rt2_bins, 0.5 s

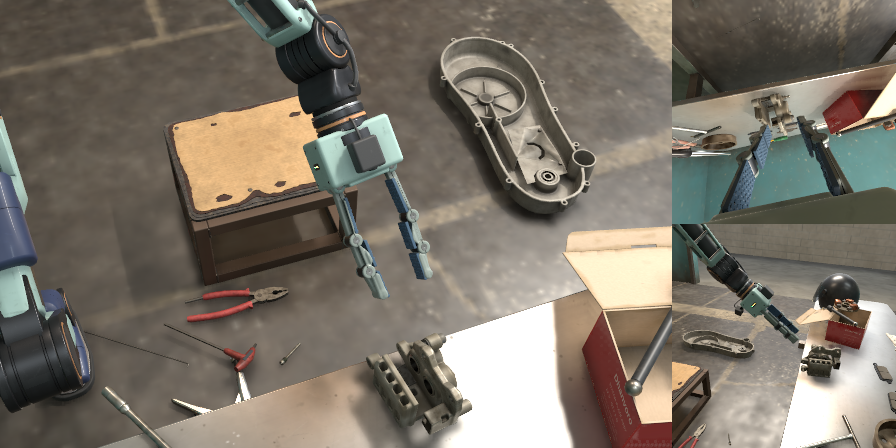R 277 590 499, 75 12 -65, -14 99 1, 48. Camera 754 319 1271, -58 23 -78, 35 94 2

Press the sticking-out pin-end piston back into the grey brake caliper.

0 122 127 139 128 128 128 166
